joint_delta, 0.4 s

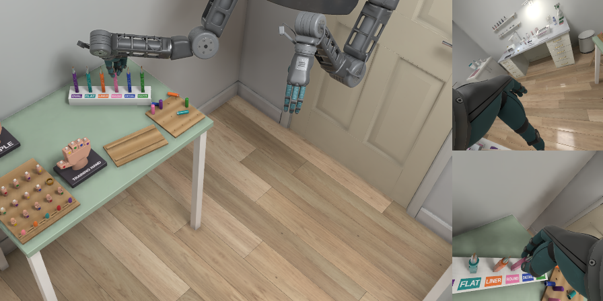R joints 28 10 67 79 -50 -115 116, 249 -655 890, 10 -3 -99, -97 23 -11, 6, tips 15 36 124, 24 59 126, 6 57 124, -10 43 56. L joints 25 -9 -37 120 -16 -115 29, 459 -3 1137, 0 0 -100, -100 0 0, 96, tips 15 12 123, 21 -106 124, 4 -106 125, -13 -107 122. Torso joints 466. Base. Camera 1718 -43 2301, -65 -7 -76, -19 98 7

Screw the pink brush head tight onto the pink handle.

R396442428626546615191506t500497500i500503500m500503500r500499500 L500500500499500501500500 B500500500
